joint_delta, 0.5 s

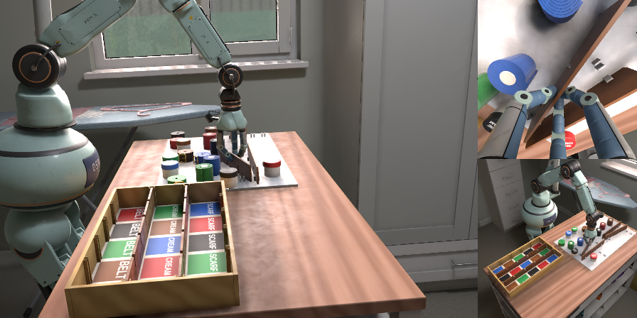R joints -4 45 99 -1 31 -15, 509 35 51, 0 0 -100, 95 33 0, 1, tips 0 -9 147, 5 6 146, -6 6 145. Torso joints 314. Base. Camera 441 -1333 475, 6 95 -30, 100 -8 -4

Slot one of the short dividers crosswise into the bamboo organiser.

R503430508502561490526t500525483i472482474m525483478
